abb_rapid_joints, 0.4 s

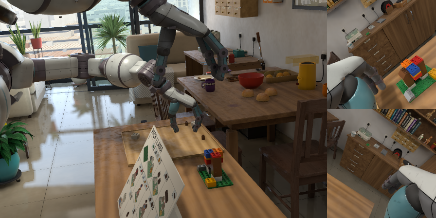R joints 17 123 22 119 102 -58 44, 602 -348 500, 0 0 -100, 100 0 0, 119, tips 21 -14 152, 30 130 154, 6 130 155. L joints 98 55 -81 114 52 -67 54, 721 181 169, 0 0 -100, -98 18 0, 53, tips 21 -22 153, 33 -95 155, 9 -95 154. Torso joints 490. Base. Camera 391 -1149 684, 17 94 -30, 98 -21 -7
T_ROB_R: MoveAbsJ [16.9,123.2,22.0,118.9,101.9,-57.8,43.6], vmax, fine, tool0;
T_ROB_R: g_MoveTo 119.0;
T_ROB_R: Set_thumb [21.3,-13.6,151.9];
T_ROB_R: Set_index [29.9,129.6,153.6];
T_ROB_R: Set_middle [5.7,130.3,154.5];
T_ROB_L: MoveAbsJ [97.5,55.0,-81.0,114.5,52.3,-67.2,54.3], vmax, fine, tool0;
T_ROB_L: g_MoveTo 52.6;
T_ROB_L: Set_thumb [21.2,-22.0,153.3];
T_ROB_L: Set_index [33.4,-94.7,154.9];
T_ROB_L: Set_middle [8.8,-95.3,154.3];
Set_torso [490.2];
Set_base [0.0,0.0,0.0];

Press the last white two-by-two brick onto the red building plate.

T_ROB_R: MoveAbsJ [16.9,123.2,22.0,118.9,101.9,-57.9,43.5], vmax, fine, tool0;
T_ROB_L: MoveAbsJ [95.8,67.9,-81.3,118.0,58.5,-57.8,41.7], vmax, fine, tool0;
T_ROB_L: g_MoveTo 47.7;
T_ROB_L: Set_thumb [21.2,-24.2,153.0];
T_ROB_L: Set_index [33.4,-91.5,154.8];
T_ROB_L: Set_middle [8.8,-92.1,154.0];
